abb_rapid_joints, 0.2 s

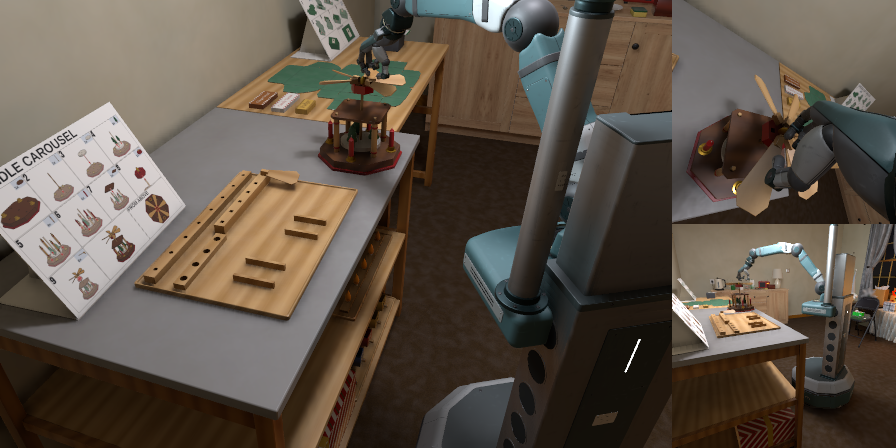R joints -23 30 68 48 -5, 665 264 1003, -3 -7 -100, 89 45 -6, 18, tips 17 24 106, 17 70 108, 7 44 74. Torso joints 474. Base. Camera -701 617 1486, 82 -15 -56, -18 -98 -1
MoveAbsJ [-22.6,30.3,67.8,48.3,-5.4], vmax, fine, tool0;
g_MoveTo 17.8;
Set_thumb [17.2,23.9,106.3];
Set_index [17.0,69.9,107.5];
Set_middle [6.6,43.6,74.4];
Set_torso [474.3];
Set_base [0.0,0.0,0.0];

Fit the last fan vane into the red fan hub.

MoveAbsJ [-22.9,25.5,76.7,39.7,-5.0], vmax, fine, tool0;
g_MoveTo 18.0;
Set_thumb [17.3,24.0,106.2];
Set_index [17.0,70.0,107.5];
Set_middle [6.6,43.7,73.7];
